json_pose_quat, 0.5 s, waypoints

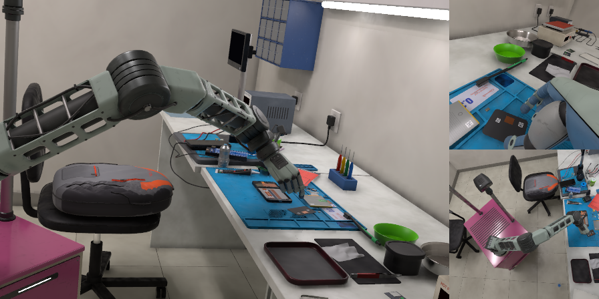R 778 601 58, 22 44 -87, 89 -46 -1, 22, tips 13 15 105, 13 64 105, 6 36 62, -8 34 55, -18 33 50. Camera 1318 -753 521, -48 84 -25, 85 52 13
{"arm": {"position": [0.778, 0.601, 0.058], "rotation": [0.136, -0.827, -0.500, -0.217], "gripper": 0.022, "thumb": [0.013, 0.015, 0.105], "index": [0.013, 0.064, 0.105], "middle": [0.006, 0.036, 0.062], "ring": [-0.008, 0.034, 0.055], "little": [-0.018, 0.033, 0.050]}}

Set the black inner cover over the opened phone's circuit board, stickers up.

{"arm": {"position": [0.789, 0.591, 0.057], "rotation": [0.138, -0.823, -0.507, -0.215], "gripper": 0.023, "ring": [-0.008, 0.034, 0.056], "little": [-0.017, 0.033, 0.050]}}
